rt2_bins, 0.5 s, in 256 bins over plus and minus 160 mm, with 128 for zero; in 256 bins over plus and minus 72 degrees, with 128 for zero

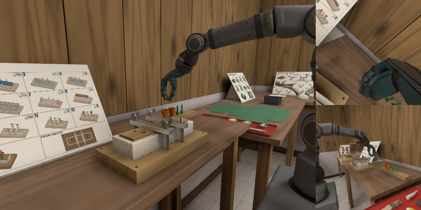R 521 67 140, 1 6 -100, 100 -7 1, 8, tips 13 30 104, 20 50 105, 5 50 105. Base. Camera 90 598 238, 66 -72 -18, -74 -67 -1

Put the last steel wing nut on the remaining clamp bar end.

0 47 191 132 128 128 133 255 128 128 128 128 128 128 128 128 128 128 128 128
